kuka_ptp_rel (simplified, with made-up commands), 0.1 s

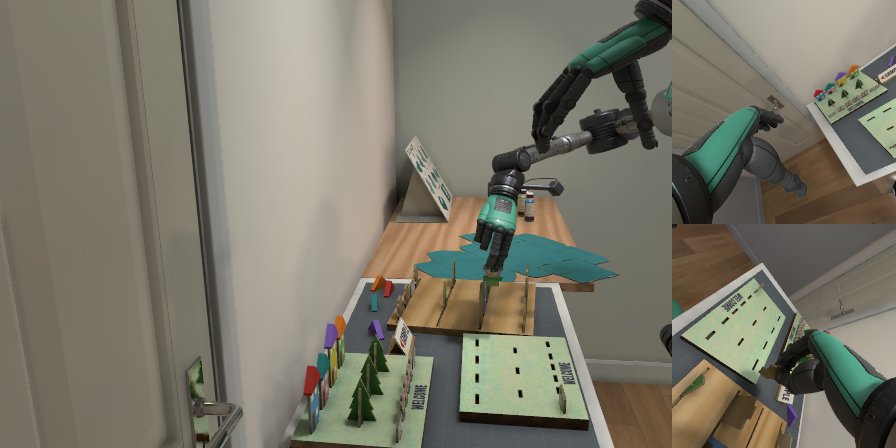R joints 62 55 -75 108 88 -48 -50, 446 -95 182, 26 3 -97, 1 100 3, 0, tips 15 40 124, 23 55 125, 6 55 125, -10 42 56, -22 42 50. L joints -4 79 51 116 86 -102 18, 348 430 506, 0 0 -100, -100 -1 0, 96, tips 15 12 123, 21 -106 124, 4 -106 125, -13 -107 122, -28 -104 102. Torso joints 386. Base. Camera 485 1252 621, 20 -95 -25, -98 -20 -4

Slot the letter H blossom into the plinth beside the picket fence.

R: PTP_REL {A1 -0.16, A2 -3.26, A3 -0.03, A4 -2.06, A5 2.55, A6 -2.65, A7 -6.07}
